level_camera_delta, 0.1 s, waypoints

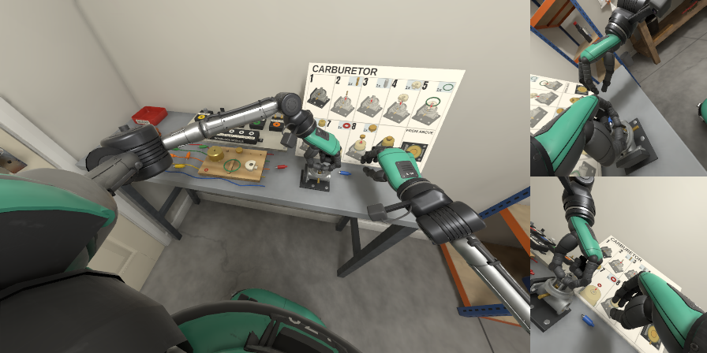R 267 361 335, -3 75 66, -5 -66 75, 8, tips 15 35 124, 21 58 125, 4 58 125, -12 59 122, -28 61 110. L 154 396 353, 7 100 -1, -97 7 22, 0, tips 18 -37 105, 20 -54 108, 7 -44 66, -10 -41 59, -21 -41 54. Base. Head 21 45. Camera 467, -3 77 64, 100 3 0

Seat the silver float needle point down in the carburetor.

R500499500500500498501t500499500i500500500m500500499r500500500l500500500 L500501500500499500507t500507502i499494501m500500500r500500501l500500500 B500500500 E498497
